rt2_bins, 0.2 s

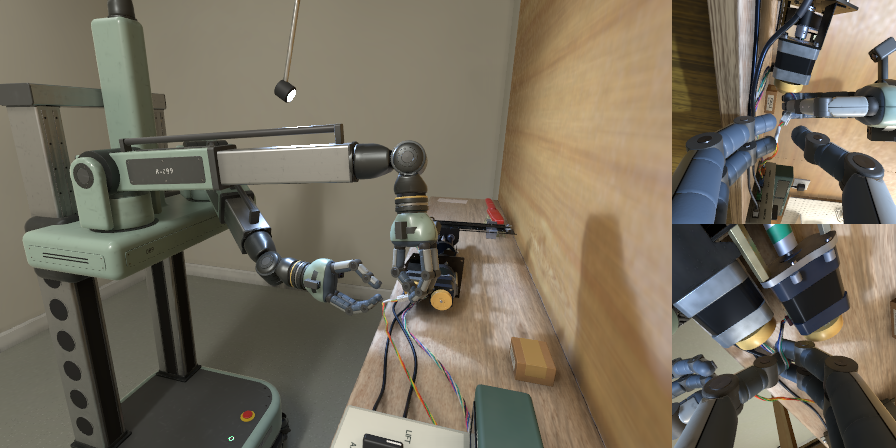R 758 -214 917, 13 -25 -96, 88 -42 22, 0, tips 0 -2 144, 12 0 146, -12 1 146. L 676 -202 904, 98 -21 1, 2 11 99, 13, tips 0 16 145, 12 -15 146, -12 -14 146. Camera 813 -854 1224, -30 92 -27, 95 31 0

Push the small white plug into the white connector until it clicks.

0 128 128 128 128 128 128 255 128 130 127 128 127 127 128 127 128 128 128 128 128 128 128 229 128 128 128 128 128 128 128 128 128
